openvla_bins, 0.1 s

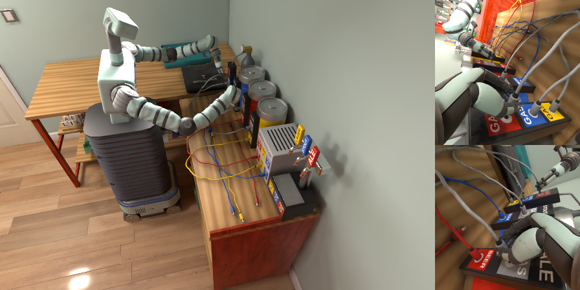R 107 -214 1543, 35 60 72, -20 -71 68, 9, tips 11 27 104, 19 49 106, 4 49 104. L 34 -455 1713, 40 59 70, -14 -72 68, 10, tips 14 -27 105, 20 -50 106, 5 -49 105. Base. Camera 1114, -1 -69 -72

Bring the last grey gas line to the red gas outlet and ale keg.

131 128 129 128 128 128 0 128 128 128 128 128 128 128 128 128 130 128 128 128 128 128 0 128 128 128 128 128 128 128 128 128 128 128 128
